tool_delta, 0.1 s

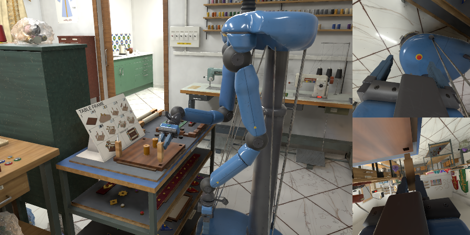R -69 529 1210, -34 50 -80, 92 0 -39, 23. L 151 924 1131, 0 100 0, 15 0 99, 94. Base. Camera 1436, 0 30 95, 100 0 0

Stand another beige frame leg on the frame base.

R502500502500500500477 B500500500
